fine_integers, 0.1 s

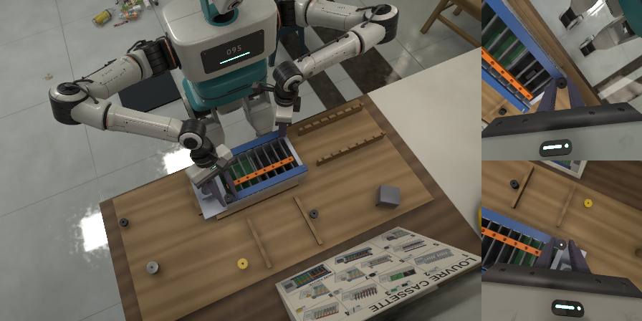R 504 -186 104, 39 10 -91, 26 -97 0, 35. L 356 70 100, 0 0 -100, -87 50 0, 26. Base. Camera 842 -220 1006, -43 12 -89, 39 92 -7
50408,-18593,10356,-29958,-3905,-6396,3532,35552,6994,9951,15710,-27169,-14,2565,0,0,0

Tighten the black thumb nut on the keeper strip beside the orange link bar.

50409,-18593,11107,-29961,-3932,-6380,3532,35559,7001,9953,15710,-27163,-27,1965,-1,-1,1
